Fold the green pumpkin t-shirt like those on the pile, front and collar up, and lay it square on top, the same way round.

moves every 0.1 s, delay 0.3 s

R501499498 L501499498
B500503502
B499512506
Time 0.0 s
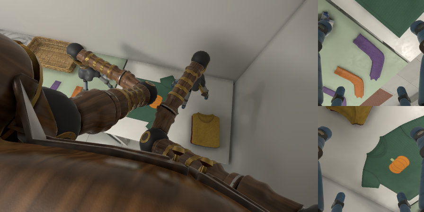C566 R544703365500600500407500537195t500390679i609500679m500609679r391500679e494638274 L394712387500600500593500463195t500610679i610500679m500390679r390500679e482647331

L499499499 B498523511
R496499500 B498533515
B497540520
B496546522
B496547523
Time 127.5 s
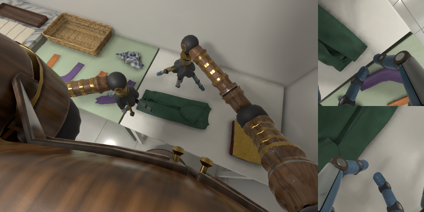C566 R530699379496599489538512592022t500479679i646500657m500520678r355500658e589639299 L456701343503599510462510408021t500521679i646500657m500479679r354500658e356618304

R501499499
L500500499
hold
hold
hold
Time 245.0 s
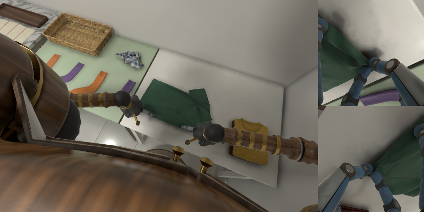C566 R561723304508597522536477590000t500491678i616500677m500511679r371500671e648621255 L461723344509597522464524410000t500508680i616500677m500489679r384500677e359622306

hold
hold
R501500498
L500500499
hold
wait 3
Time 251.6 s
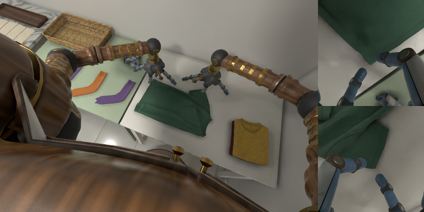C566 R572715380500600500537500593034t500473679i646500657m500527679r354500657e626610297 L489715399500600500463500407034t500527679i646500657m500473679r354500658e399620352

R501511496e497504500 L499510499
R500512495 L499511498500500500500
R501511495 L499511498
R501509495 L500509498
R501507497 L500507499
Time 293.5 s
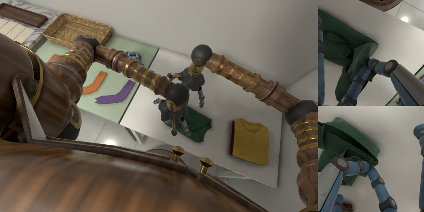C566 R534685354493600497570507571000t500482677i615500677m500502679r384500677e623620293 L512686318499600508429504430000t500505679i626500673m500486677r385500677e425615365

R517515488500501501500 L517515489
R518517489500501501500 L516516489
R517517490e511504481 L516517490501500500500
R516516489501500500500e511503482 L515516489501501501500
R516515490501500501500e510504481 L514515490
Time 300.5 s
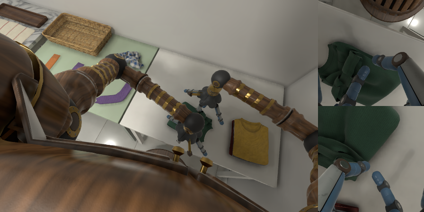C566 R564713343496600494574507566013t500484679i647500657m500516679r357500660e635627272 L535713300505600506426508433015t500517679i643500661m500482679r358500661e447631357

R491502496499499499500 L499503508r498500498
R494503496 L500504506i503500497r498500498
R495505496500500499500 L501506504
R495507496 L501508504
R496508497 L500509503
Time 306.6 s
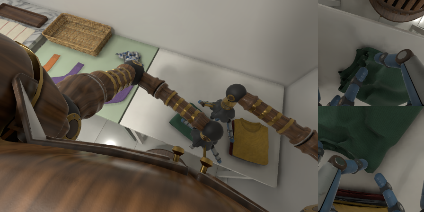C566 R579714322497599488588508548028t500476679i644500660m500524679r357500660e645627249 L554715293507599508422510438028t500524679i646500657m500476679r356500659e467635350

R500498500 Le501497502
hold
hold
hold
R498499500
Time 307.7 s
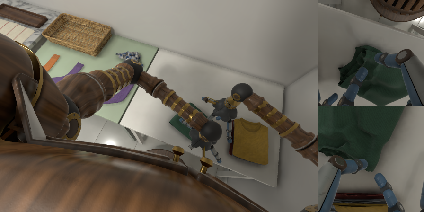C566 R579711323491599491593511536028t500476679i644500660m500524679r357500660e644629244 L553712293508599508423512437028t500524679i646500657m500476679r356500659e465635351

R496499506e499497511 L498499504500498500500 B498504489
R496499508500498500500e499496512 L498499505501497500500 B498505488
R496499509500497500500 L498500506501497500500 B497505487
R494499509500497500500 L498500506500498500500 B497505486
R494499508501497500500 L498499506500497500500 B497506485
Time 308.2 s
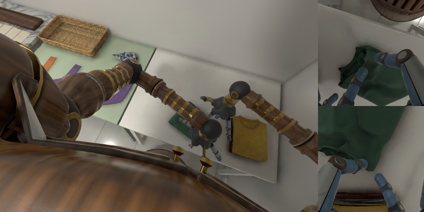C566 R578711326492599490591511539028t500476679i644500660m500524679r357500660e643629248 L552712295508599509425511435028t500524679i646500657m500476679r356500659e464635352

R494499509501497500500 L498499507500496500500 B496507483
R494499511500496500500 L498499508500496500500 B496507482
R493499511500496500500 L497499508500497499500 B496507481
R493499512500496500500 L497499508500496499500 B496508480
R493500512500496500500 L498500509500496500500 B496508480
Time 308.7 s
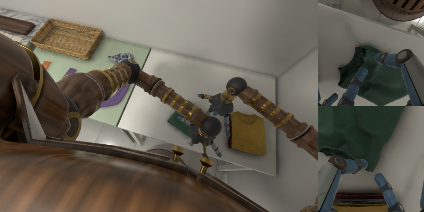C566 R576711330492599490589511544028t500476679i644500660m500524679r357500660e642628253 L552712299507599509429511431028t500524679i646500657m500476679r356500659e462635352

R492499513501496500500 L497500509500496500500e497497503 B496509479
R491499513501496500500 L497499510500496500500 B495509478
R491499513500496500500 L496499510500496500500 B495509477
R490499513500495500500 L496499510501495500500 B495509477
R490499513501495500500 L496499510501495500500 B495509476
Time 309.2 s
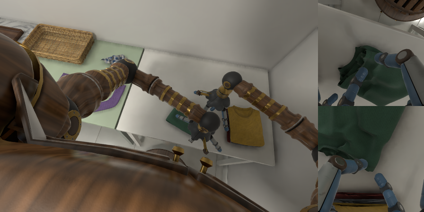C566 R574711337493599489586512550028t500476679i644500660m500524679r357500660e639627261 L551712303507599510434511426028t500524679i646500657m500476679r356500659e460635353

R490500513501495500500e493495519 L496499510500495500500 B495509476
R490499513500495500500 L496500510500495500500 B495510476
R490499514500496500500 L495500511500495500500 B495510475
R488499514501496500500 L495499510500495500500 B495510475
R489499513501495500500 L495499510500496500500 B495509476
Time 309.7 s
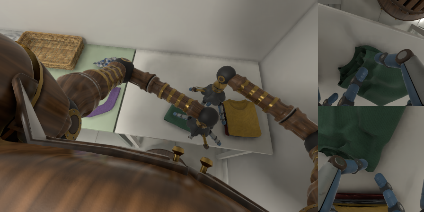C566 R568711345494599489580512558028t500476679i644500660m500524679r357500660e635626271 L550712310505599510441512420028t500524679i646500657m500476679r356500659e456635353

R489499512500495500500 L495500510500496500500 B495509476
R489499512500495500500 L495500509500495500500 B495509476
R489499512501495500500 L495499509500495500500 B495510476
R488499511501496500500 L494499509501495500500 B495510476
R488499511501496499500 L494500509501496500500 B496509477
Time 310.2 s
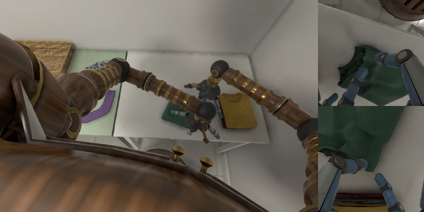C566 R564711352495599488575512565028t500476679i644500660m500524679r357500660e630624279 L548712315505599511448511415028t500524679i646500657m500476679r356500659e452635353

R489499510500496499500e490494517 L495500508500496500500e494498503 B496508478
R489499510500496500500 L495499509500496500500 B495508479
R489500509500496501500 L495499508500496500500 B495508479
R489499508501496500500 L495499506500496500500 B496508480
R490499508501496500500 L495499506500496500500 B496508481
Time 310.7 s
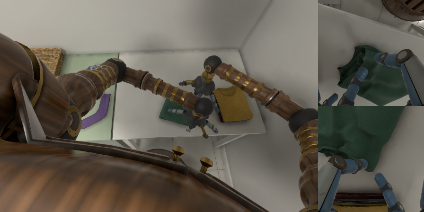C566 R557711359497599488569511572028t500476679i644500660m500524679r357500660e625623289 L545712321503599511457512411028t500524679i646500657m500476679r356500659e448635353

R490499508500496500500 L495500507500496500500 B496507482
R491499507500497500500 L495500506500497500500 B497507483
R492499506501497500500 L496500505501497500500 B497506484
R492499506501497500500 L496499505501497500500 B497506485
R493499505500497500500 L497499504500497500500 B497505487
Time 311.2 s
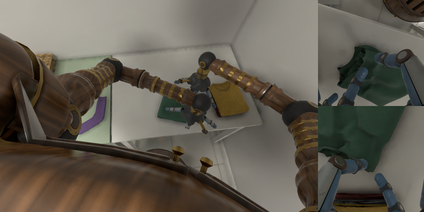C566 R552711364497599487563512577028t500476679i644500660m500524679r357500660e620621295 L543711325503599511464511408028t500524679i646500657m500476679r356500659e444635353

R493499504500498500500 L497499504500498500500 B498505488
R494499503500498500500e494496507 L497500503500498500500 B498504489
R495499503e495496507 L497500503 B498503491
R496499502501499500500 L498500502500499500500 B498503493
R497500501501499500500 L498499501500499500500 B499503494
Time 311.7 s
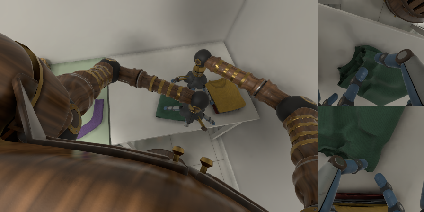C566 R548711368498599487559511580028t500476679i644500660m500524679r357500660e616621299 L541711328502599512468512406028t500524679i646500657m500476679r356500659e441635353

R497499501500499500500 L498499500500499500500 B499502495
L499499500500499500500 B499501497
B499500498
L500499499
hold
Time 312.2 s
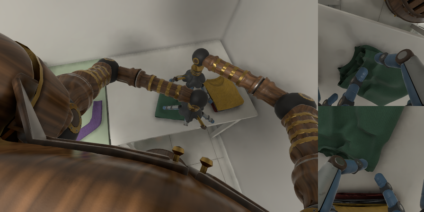C566 R546711369498599488557511581028t500476679i644500660m500524679r357500660e614620301 L540711330502599511470511405028t500524679i646500657m500476679r356500659e440635353

hold
hold
L499499499500496499500
R500499498 L499499499500492499500
R500499497 L499499499500489499500
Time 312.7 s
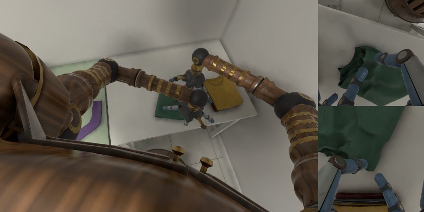C566 R546711370498599488557511581028t500476679i644500660m500524679r357500660e614620301 L540711330502599511471511405028t500524679i646500657m500476679r356500659e439635353

R501500497 L500499499501487498500
R501500497 L500500498501488498500
R500500498501499500500 L499500499500491499500
L499499499500495500500
R500499499500500500500
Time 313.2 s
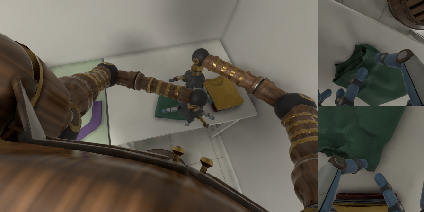C566 R546711369498599488557511581028t500476679i644500660m500524679r357500660e614620300 L540711330502599512487512402028t500524679i646500657m500476679r356500659e438639349

hold
L500500499
hold
hold
R500499498
hold
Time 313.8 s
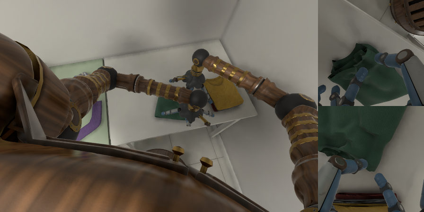C566 R546711369498599488557511582028t500476679i644500660m500524679r357500660e615620300 L539711330502599512495512401028t500524679i646500657m500476679r356500659e438641347

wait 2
R500502499 L500502499
R500509499e498509502 L500508499e501507503
R500516499e499517502 L500516499e501516503
R500521499e499522501 L500521499e501521501
R500520499e498521501 L500520499e500520500
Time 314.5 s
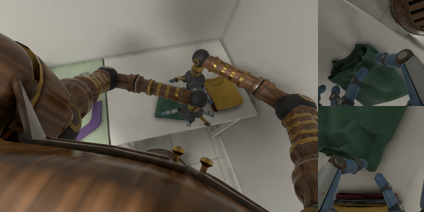C566 R546712369498599488557511582028t500476679i644500660m500524679r357500660e615620300 L540712330502599512495512401028t500524679i646500657m500476679r356500659e438641347

R499515499e499517501 L500516499e500517501
R499507499e499509502 L500508499e500510501
R500501499
hold
hold
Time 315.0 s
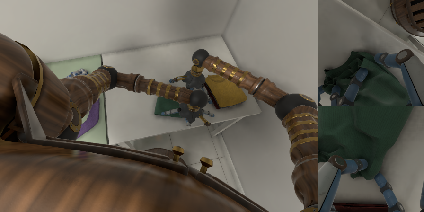C566 R546711368498599488557511582028t500476679i644500660m500524679r357500660e615620300 L540712330502599512495512401028t500524679i646500657m500476679r356500659e438641347

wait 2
R500501499 L500501499
R500502499
R500503498t500499500 L499502499
R499503498 L499503499
R499502499 L500503500
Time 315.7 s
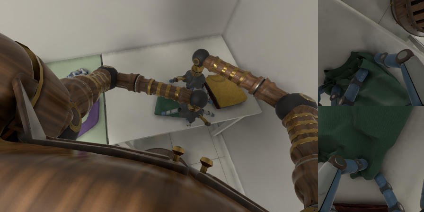C566 R546711369498599488557511582028t500476679i644500660m500524679r357500660e615620300 L540711330502599512495512401028t500524679i646500657m500476679r356500659e438641347

R500502499 L500502500
R500502499t500499501
L500502499m501499501
R500501499
R500502498
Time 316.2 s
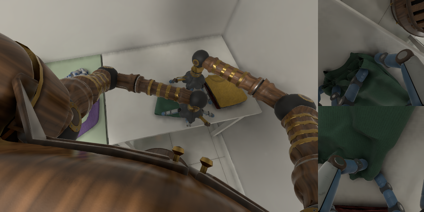C566 R546713368498599488557511582028t500477678i644500660m500524679r357500660e614620300 L540713330502599512495512401027t500524679i646500657m499477678r356500659e438641347

Rt500498501 L500502500
R500502499t500499501i502500498m500499500r497500497 Lt500499500m501500501r498500498
R500502499t500503501m500495500 Lt500496500m501503501
Lt500496500
Rt500501501m500495500 L499502500t500495500m501501501
Rt500498500m500495500 Lt500496500m501498500
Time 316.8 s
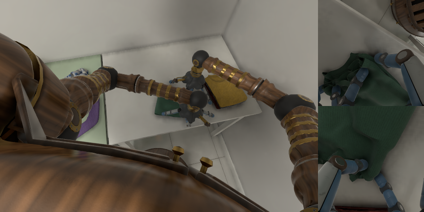C566 R546713368498599488557511582026t500478678i643500660m500524679r357500660e614621300 L540713330502599512495512401026t500523679i646500657m499478678r356500659e438641347

Rm500494500 L500502499t500495500
R500502499m500494499 Lt500495500
Rm500494499 L500502499t500495500
Rm500494500 Lt500495500m500498501
Rm500495500 Lt500495500
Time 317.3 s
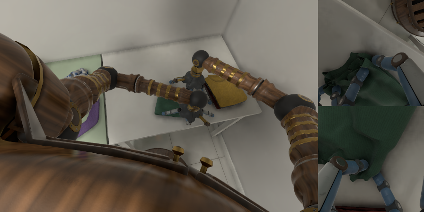C566 R546713368498599488557512582018t500479678i642500661m500516679r358500661e614621300 L540713330502599512495513401017t500516679i646500657m500479678r357500660e438641347

Rm500494500 Lt500495500
R500502499m499492501 Lt500495500
Rm499492501 L499503499t500494500m501498501
Rt500502500m500492497 Lt500494500
Rt500512494i501500499m500481486r499500499 L500502499t500492495i497500502m501509496r499500499
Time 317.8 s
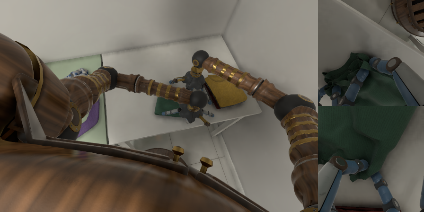C566 R546713368498599488557511582011t500479678i642500661m501509680r358500661e614621300 L540713330502599512495512401010t500508679i646500657m499478678r357500660e438641347

Rt500521489i497500502m500469477r503500502 L500502500t500485488i493500506m500522488r502500502
Rt500524486i493500505m499466472r506500505 Lt500479482i492500506m500532480r506500505
Ri493500505m499466473r507500505 Lt500480484i492500506r508500506
Rt500521487i496500503r505500503 Lt500480485i492500506m500528482r508500506
R500502498i499500500r504500503 L500502500i492500505r506500504
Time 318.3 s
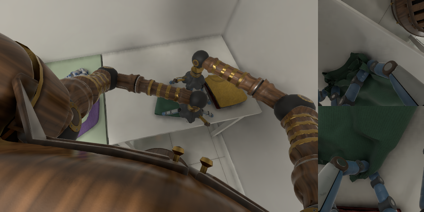C566 R546713368498599488557511582001t500481677i638500665m501502679r362500665e614621300 L540713330502599512495512401001t500502677i642500661m500481676r359500662e438641347

Ri501500499r507500504 Li492500505r502500501
R500503498i501500499r507500504 Li492500505
Rr504500502 L499502500i492500504
R499502498r505500503 Li492500504r496500498
Rr505500503 L500501501i493500504
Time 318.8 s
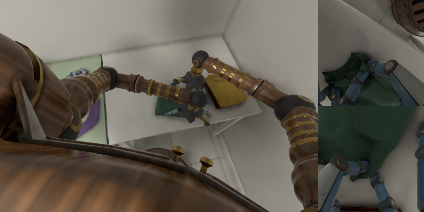C566 R546713368498599488557511582001t500482677i625500673m501502679r372500672e615621300 L540713331502599512495512401000t500502677i629500669m500482675r374500673e438641347

L500502501
R500503498r502500501 Li496500503
Li496500502r501500500
hold
R499502498r501500500 Lr503500502
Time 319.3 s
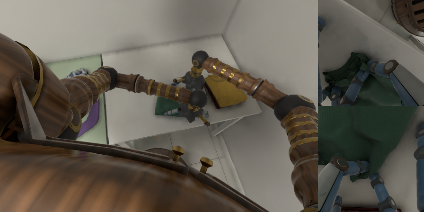C566 R546713368498599488557511582001t500482677i624500674m501502680r379500675e614621300 L540714331502599512495512401000t500502677i619500675m500482675r371500671e438641347

Lr505500503
R500503498r501500500
Rr503500501 Lr502500501
Lr501500500
Rr503500501 Lr502500501
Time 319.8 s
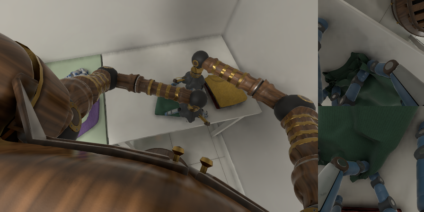C566 R546713368498599488557511582001t500482677i624500674m501502680r381500676e614621300 L540714331502599512495512401000t500502677i616500677m500482675r375500674e438641347

hold
Lr503500501
hold
Lr503500501
Lr504500502
Lr505500502
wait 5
R499499498 L499498500
R499495498 L499494500
R499492499 L498491499
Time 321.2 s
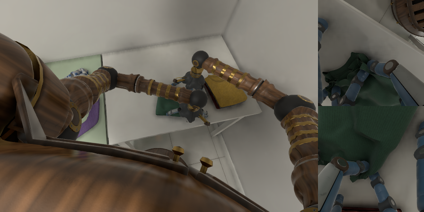C566 R546713368498599488557511582001t500482677i624500674m501502680r385500677e615621300 L540714331502599512495512401000t500502677i616500677m500482675r384500677e438641347

R499489500 L498488499
R498487500 L498487498
R497486500 L498486498
R497486500 L497485499
R496485501 L496484499e498494506
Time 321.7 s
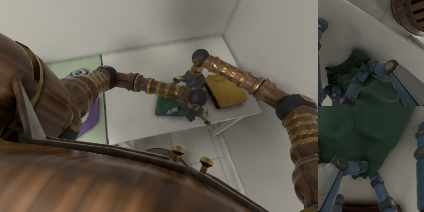C566 R545710367498599488557511582001t500482677i624500674m501502680r385500677e615620299 L539710331502599512495512401000t500502677i616500677m500482675r385500677e437641347

R495483501 L495483499
R494481501e498490508 L494481500
R494479501500501500500e498488510 L492480500
R493480501 L492480500500501500500
R495487500 L495488499
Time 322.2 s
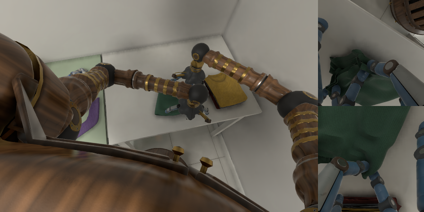C566 R543701368498599488557511582001t500482677i624500674m501502680r385500677e615618301 L537701330502599512495512401000t500502677i616500677m500482675r385500677e436639349

hold
L500499499
hold
hold
hold
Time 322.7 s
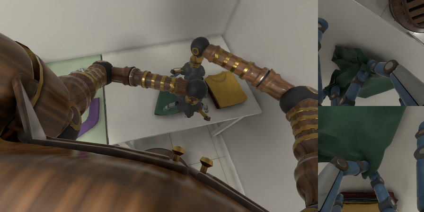C566 R541694369498599488557511581001t500482677i624500674m501502680r385500677e616614304 L535694331502599512494512401000t500502677i616500677m500482675r385500677e434637351

hold
hold
L500500499
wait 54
R503505498 L504507496
R506512497 L507514495
R508514496500499500500 L507516494
R507513496 L506515495
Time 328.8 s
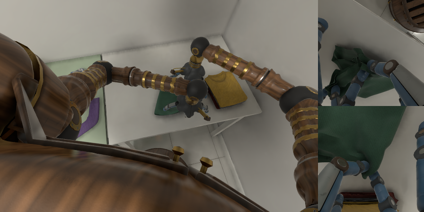C566 R541694369498599488557511581001t500482677i624500674m501502679r385500677e616614304 L535694331502599512494512401000t500502677i616500677m500482675r385500677e434637351

R506512495500499500500 L506513496e505502499
R505511495 L505512497e505501499
R504510496 L503511497e503502498
R503509497 L503510496e502503497
R502508497500499500500 L503510497e503503497
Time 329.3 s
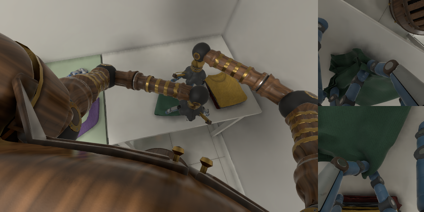C566 R544701367498599488556511582001t500482677i624500674m501502679r385500677e616617301 L538702329502599512494512401000t500502677i616500677m500482675r385500677e437639349

R502508497 L502509498e503502498
R502507497 L502508497
R502506497 L502508498
R501505497501499500500 L501507498
R501504497 L500505498
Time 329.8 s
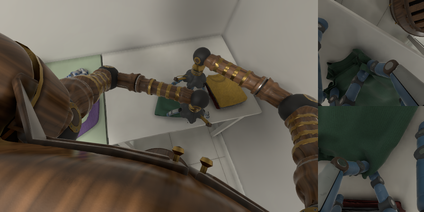C566 R546706366498599487555512582001t500482677i624500674m501502679r385500677e617619299 L540708328502599512494512401000t500502677i616500677m500482675r385500677e439641348

hold
L500501499
hold
hold
hold
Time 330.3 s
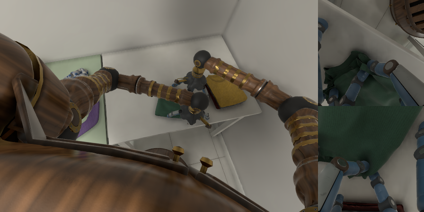C566 R547710365498599488555511583001t500482677i624500674m501502679r385500677e617621298 L541712327502599512494512401000t500502677i616500677m500482675r385500677e439642346

hold
Rt500516490m499475480r494500497
Rt500505497i514500490m499502497r481500490
Rt500495501i521500484m499518499r480500489
Rt500492503m499524502r480500487
R500500499t500490503i512500490m500522500r486500489
Rt500496501i508500494m500510500r491500492
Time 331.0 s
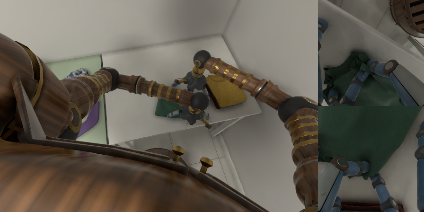C566 R547710365498599488555511583001t500483676i625500673m501504679r377500674e617621298 L541712327502599512494512401000t500502677i616500677m500482675r385500677e439642346

Ri507500494r496500496
Rt500501500i505500496m500499500r497500497
Ri503500497r497500497
hold
Ri502500498r497500497
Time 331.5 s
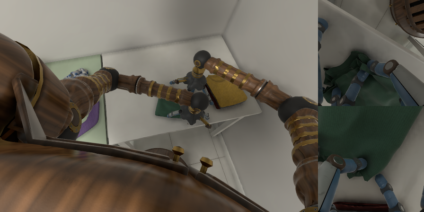C566 R547710365498599488555511583032t500474679i644500660m500526678r359500662e617621298 L541712327502599512494512401000t500502677i616500677m500482675r385500677e439642346

Ri505500496r497500497
Rt500497500m500502500r494500494
R499496500500499500500t500496500i502500498m500503500
R499492501
R498491501500498500500
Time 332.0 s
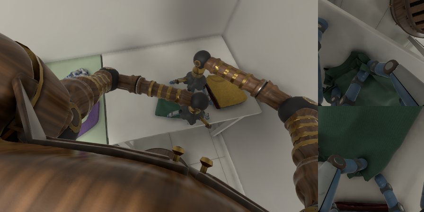C566 R547710365498599488555511583031t500475679i645500658m500525678r361500664e617621298 L541712327502599512494512401000t500502677i616500677m500482675r385500677e439642346

R497491500500497500500
R496494498500496500500e499494506
R495497496500496501500
R495499495500496501500
R495499495500497500500
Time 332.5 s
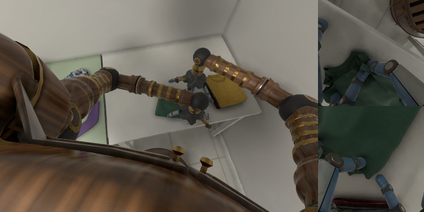C566 R546706366499599488551511585037t500471679i646500657m500528678r360500663e617619299 L541712327502599512494512401000t500502677i616500677m500482675r385500677e439642346

R496499496500498500500
hold
hold
hold
R500502499
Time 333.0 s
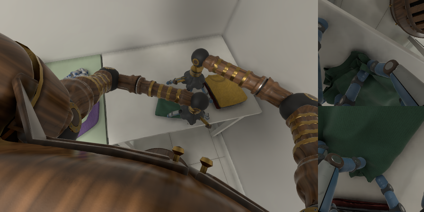C566 R544706364498599488546511588037t500471679i646500657m500528678r360500663e617618300 L541712327502599512494512401000t500502677i616500677m500482675r385500677e439642346

R499506499
R499508499
R499509499
R500508499
R500506498
R500503498
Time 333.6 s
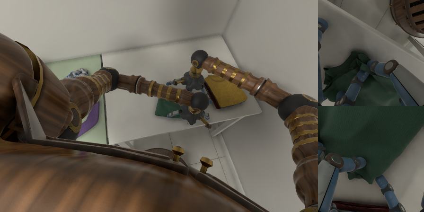C566 R544708364498599488546512588037t500471679i646500657m500528678r360500663e616619299 L541712327502599512494512401000t500502677i616500677m500482675r385500677e439642346

hold
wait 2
R499501499
R499503499
R500503499
R500503499
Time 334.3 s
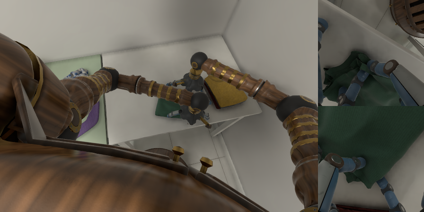C566 R544711364498599488546512588037t500471679i646500657m500528678r360500663e616621299 L541712327502599512494512401000t500502677i616500677m500482675r385500677e439642346

R500503499
R500503498
R500503498m500501501
hold
hold
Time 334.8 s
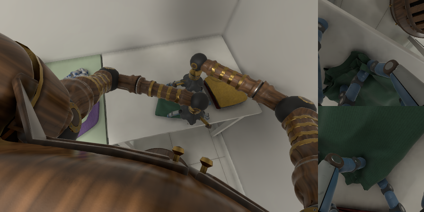C566 R544713364498599488546512588037t500471679i646500657m500528678r360500663e615622298 L541712327502599512494512401000t500502677i616500677m500482675r385500677e439642346

hold
Rt500500501m500502502
R499503498t500502501m500500502
Rt500505500m500497501
Rt500506500m500496501
R499503498t500506499m500496500
Rt500500499m500496501
Rm500496500
Rt500499500m500496500
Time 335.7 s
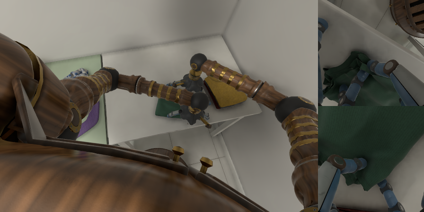C566 R543713364498599488546511588029t500475679i646500657m500524678r360500663e615622299 L541712327502599512494512401000t500502677i616500677m500482675r385500677e439642347

Rt500499500m500496500
Rm500496501
Rm500496500
R500503498m500496501
Rt500499501m500495500
